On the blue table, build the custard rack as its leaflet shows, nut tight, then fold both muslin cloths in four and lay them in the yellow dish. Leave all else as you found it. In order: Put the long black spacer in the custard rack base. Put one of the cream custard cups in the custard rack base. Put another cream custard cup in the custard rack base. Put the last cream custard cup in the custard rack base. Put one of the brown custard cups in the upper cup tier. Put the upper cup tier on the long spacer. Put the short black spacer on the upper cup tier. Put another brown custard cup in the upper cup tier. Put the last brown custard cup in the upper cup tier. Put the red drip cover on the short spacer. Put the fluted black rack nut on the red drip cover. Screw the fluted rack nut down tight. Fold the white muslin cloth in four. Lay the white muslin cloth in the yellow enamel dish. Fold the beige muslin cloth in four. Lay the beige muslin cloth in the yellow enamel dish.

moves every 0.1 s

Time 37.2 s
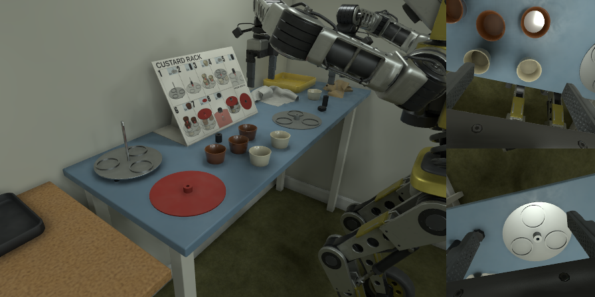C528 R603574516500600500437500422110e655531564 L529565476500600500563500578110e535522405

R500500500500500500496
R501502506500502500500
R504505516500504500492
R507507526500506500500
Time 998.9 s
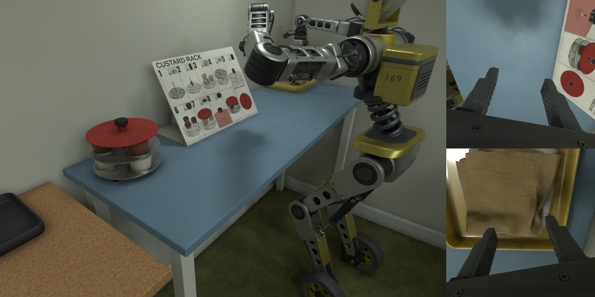C528 R604589663499600498540502591061e660542619 L532572505507599512441494580055e524541430

R490481484501484499508
R489482484501484499500
R489483484502483499506
R490485486501483500500
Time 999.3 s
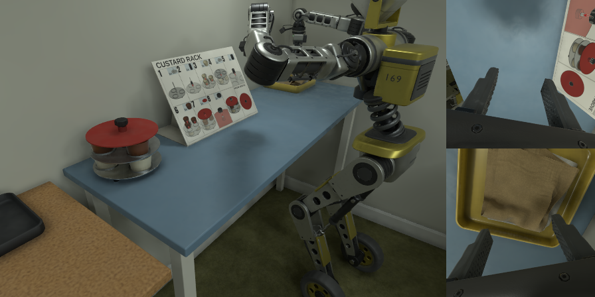C528 R600583657500600500519500598075e659539618 L532572505507599512441494580055e524541430

R492488489500484500505
R493490490500484500500
R493491490500483500505
R493491490500483500500
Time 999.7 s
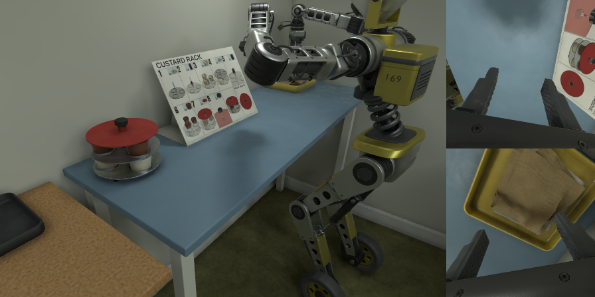C528 R596577652500600501490499600085e658536618 L532572505507599512441494580055e524541430

R493491490499484500505
R493492490499484500500e496492498
R493492490500484500505
R493491490500484500500
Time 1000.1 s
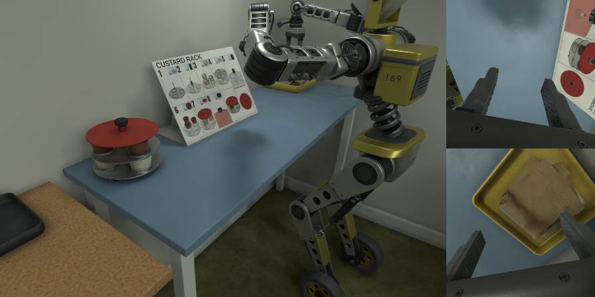C528 R593574648500600500469500595095e656534617 L532572505507599512441494580055e524541430

R493492490500484500505
R494492491500484500500
R494491490500483500505
R493491490500483500500
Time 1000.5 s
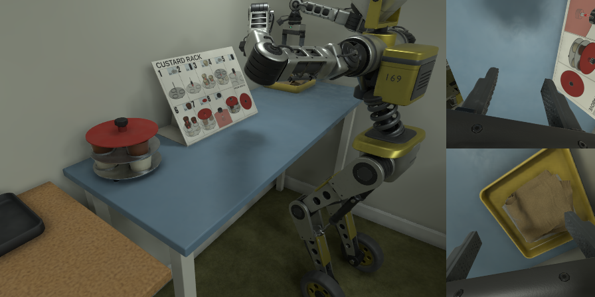C528 R590569643500600500443500582105e655532616 L532572505507599512441494580055e524541430

R493492490500484500504
R494493491500486500500
R495494493500488500500
R496495494500490500500
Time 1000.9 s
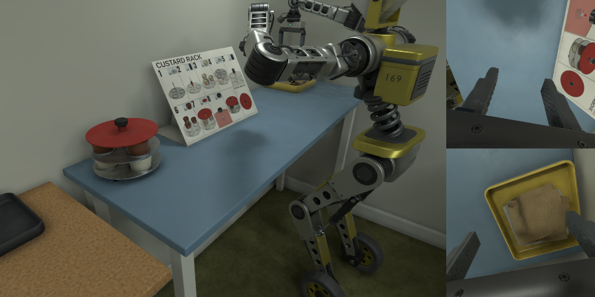C528 R587567640500600501427500569109e653531616 L532572505507599512441494580055e524541430

R497496496500493500500
R498498498
hold
hold
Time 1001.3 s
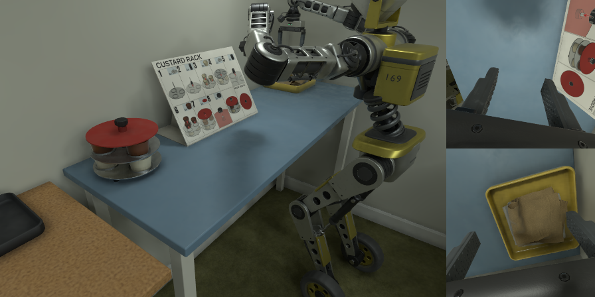C528 R586566639500600501424500565109e652530615 L532572505507599512441494580055e524541430

R507502493499497500500
R514503486499495500500
R520504480500493500500
R522505476500491500500
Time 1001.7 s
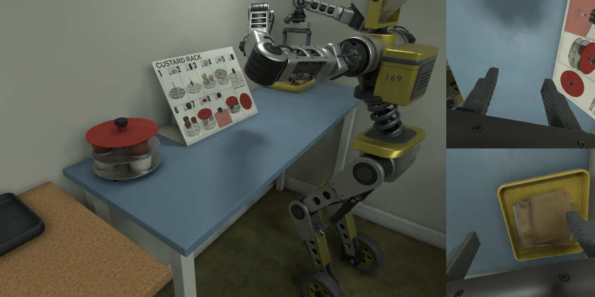C528 R592567633500600500420500560109e659531617 L532572505507599512441494580055e524541430

R522505477499491500500
R519505480499492499500
R514504485499494499500
R509502489499496500500
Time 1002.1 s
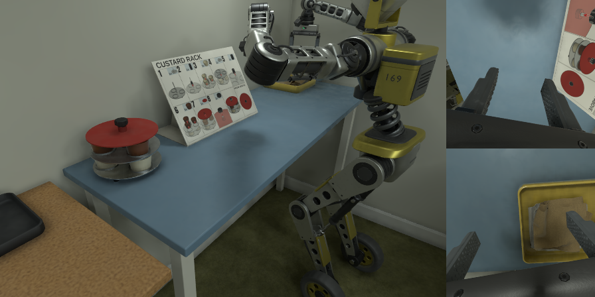C528 R600569624500600500413500549109e669533618 L531572505507599512441494580055e524541430

R505501494
hold
hold
hold
R501503503500495500500
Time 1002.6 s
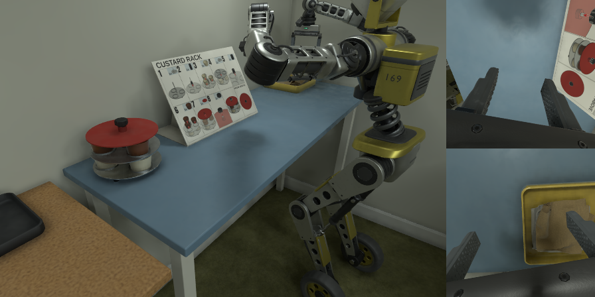C528 R601569623500600499412500548109e670534618 L532572505507599512441494580055e524541430

R501506507500491500496
R502509510500487500500
R502510512500484500497
R502511513500483500500
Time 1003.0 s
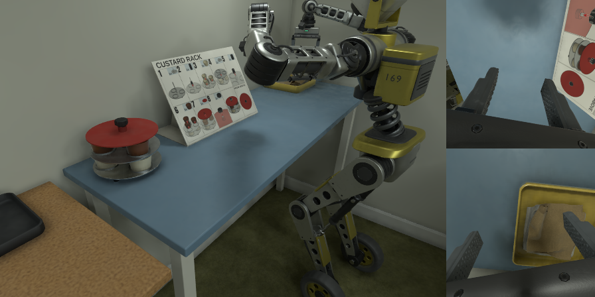C528 R602573627500600499405500531102e671536619 L532572505507599512441494580055e524541430

R502511512500483500497
R503511512501484500500
R503511512501484500496
R502511512500483500500
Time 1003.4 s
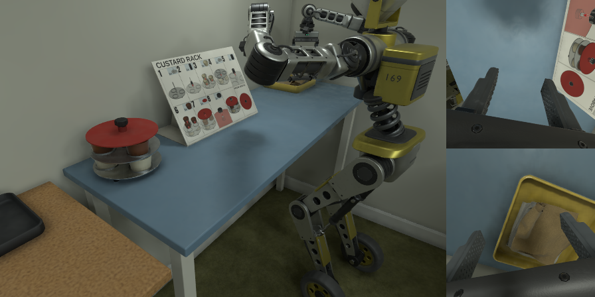C528 R603578632500600500400500506095e672539619 L532572505507599512441494580055e524541430

R502512513500483500497
R503512513500483500500
R503511512500483500497
R502511512500483500500
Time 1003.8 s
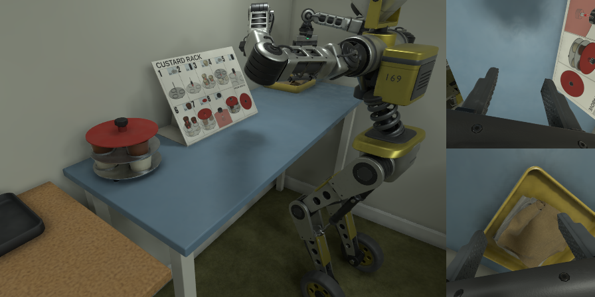C528 R604583638500600500402500479089e672541619 L532572505507599512441494580055e524541430

R502511512500483500496
R502511512500483500500
R503511512500483500497e501502500
R502511511501483500500e501502500
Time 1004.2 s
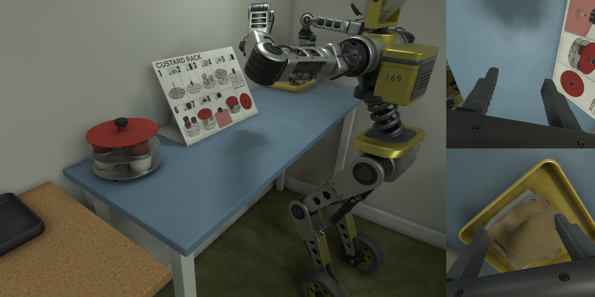C528 R605588643501600499411500455082e672543619 L532572505507599512441494580055e524541430

R502511511501483501497e502503500
R502516511500483500500
R502520510500484500500
R500523508500485500500
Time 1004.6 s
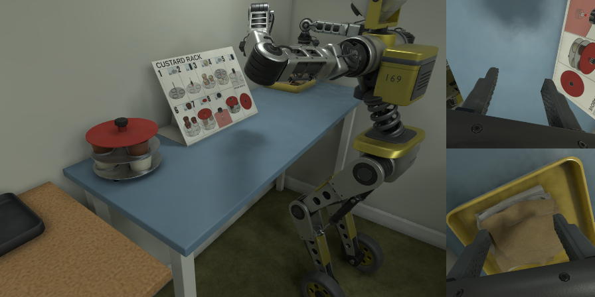C528 R606595648500600500425500433079e672545619 L532572505507599512441494580055e524541430

R500524507500487500500
R500520505500490500500
R500513502500494500497
R500506501500497500500
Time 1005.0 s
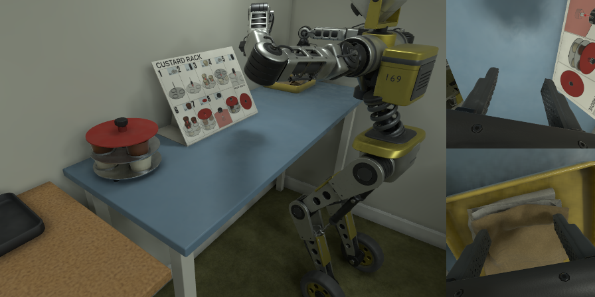C528 R606603650500600500437500423075e671549620 L532572505507599512441494580055e524541430

R500502501
hold
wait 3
R500500500
R500502500
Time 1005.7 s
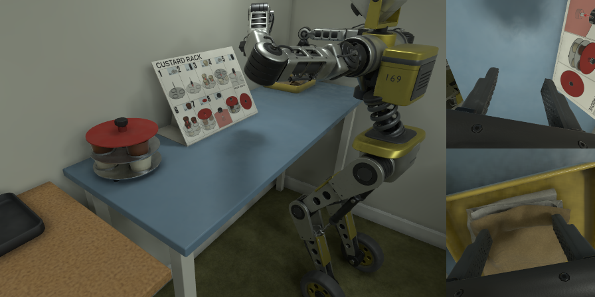C528 R606604650500600500437500422076e671549620 L532572505507599512441494580055e524541430

R500504500
R500505500
R500505499
R500506499
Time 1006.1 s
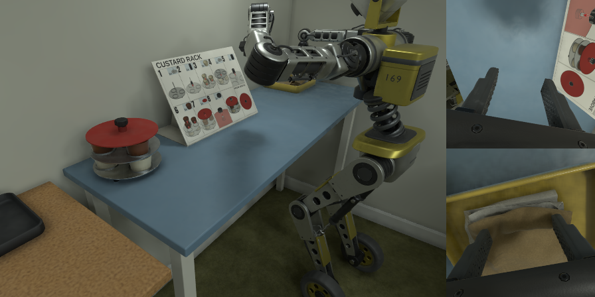C528 R606606650500600500437500422076e671550620 L532572505507599512441494580055e524541430

R500506500
R500505500
R500505500
R500506500
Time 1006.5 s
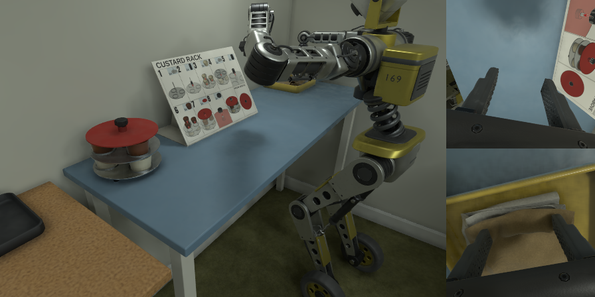C528 R606609650500600500437500422076e671551619 L532572505507599512441494580055e524541430

R500506500
R500505500
R500505500
R500506500
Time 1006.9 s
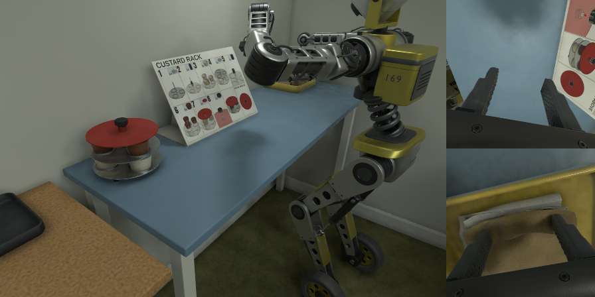C528 R606611650500600500437500422076e671552619 L532572505507599512441494580055e524541430

R500506499
R500505499
R500505500
R500506500
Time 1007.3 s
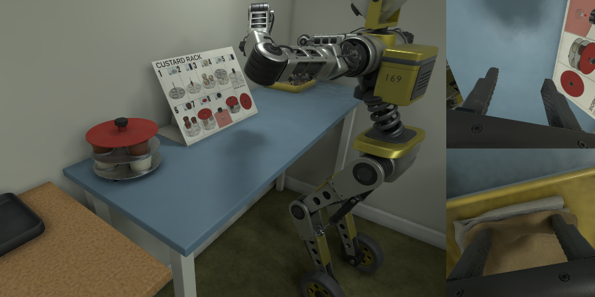C528 R606613650500600500437500422076e671553619 L532572505507599512441494580055e524541430

R500506500
R500505500
R500505500
R500504500
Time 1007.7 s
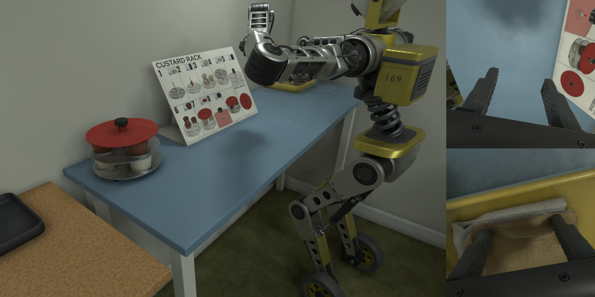C528 R606615650500600500437500422076e671554619 L532572505507599512441494580055e524541430

hold
R500501500
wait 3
R500496500
R500492500
